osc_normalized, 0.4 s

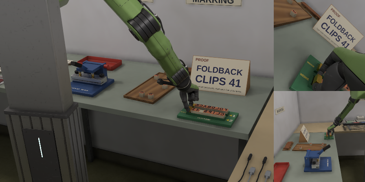R 188 -526 45, -1 -10 -99, 97 -24 2, 8, tips 15 31 124, 15 63 125, 6 45 63, -10 43 56. Base. Camera -1328 -757 813, 87 27 -41, 26 -96 -6

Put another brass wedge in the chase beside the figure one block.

[0.035, 0.095, 0.058, 0.020, 0.016, 0.017, 1.00, 0.000, 0.000, 0.000, 0.000, 0.000, 0.000, 0.000, 0.000, 0.000, 0.000, 0.000, 0.000, 0.000, 0.000, 0.000]
